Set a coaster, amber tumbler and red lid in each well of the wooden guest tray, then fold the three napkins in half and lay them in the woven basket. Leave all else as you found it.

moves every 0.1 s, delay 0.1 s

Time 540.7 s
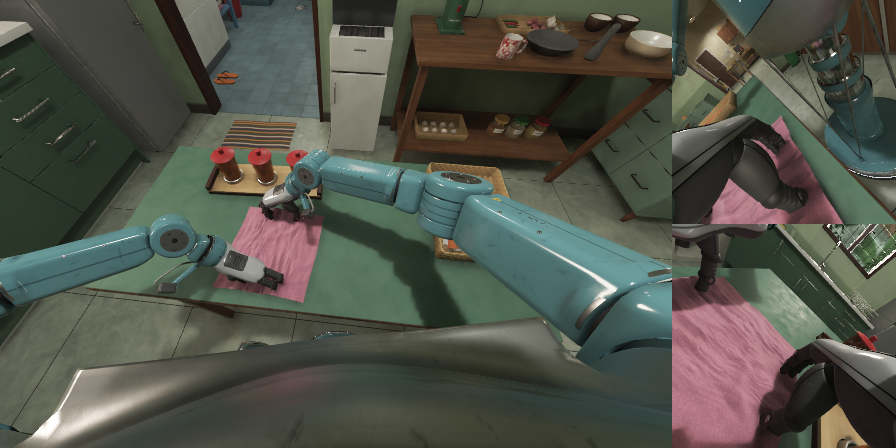C559 R461640339500600500401500516061t515510624i521583626m504589625e546575303 L452640290500600500401500516064t515491624i521414625m504411625e376567256

Rt500502500 Lt500497500i500504500
Ri500501500
Rt500505500i500499500m500496500 Lt500495500i500505500m500503500
Rt500509500i500496500m500494500 Lt501492500i500507500m500505500
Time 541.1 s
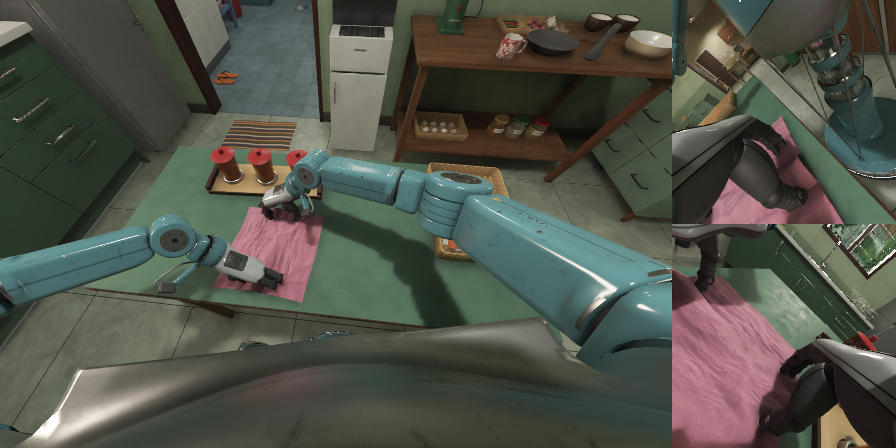C559 R461640339500600500401500516061t515509624i521583626m504588625e546575303 L452640290500600500401500516062t515490624i521415625m504412625e376567256

Lt501491500i500507500
Rt501510500i500496500 Li500507500
Rt501510499i500496500m500495500 L499503500t501491499i500507500m500504500
Rm500495500 Li500508500
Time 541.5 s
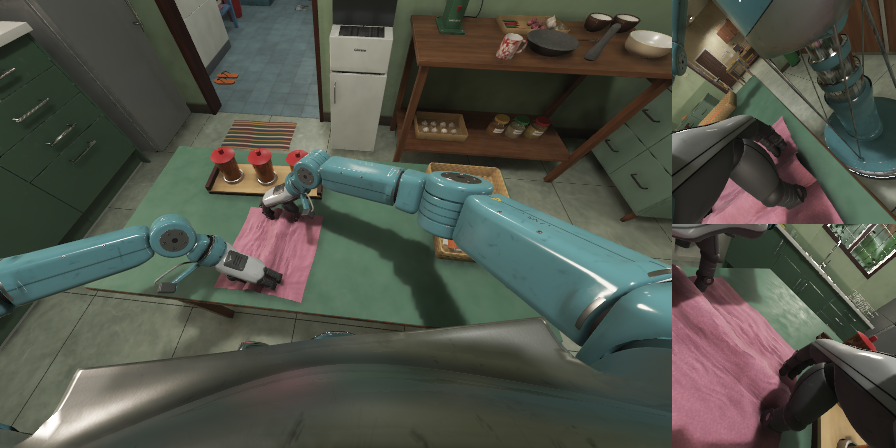C559 R461640339500600500401500516055t515512625i521579626m504585625e546575303 L452640290500600500401500516055t515487625i521417625m504417625e376567256

Rt500509499i500496499m500494500 Lt501492499m500503500
Rt500507499i500495499m500493499 Lt500494499i500509499m500504499
Rt500506499i500495499 Lt500495500i500509499m500504500
Rt500506500i500496500m500493500 Li500510499m500504500
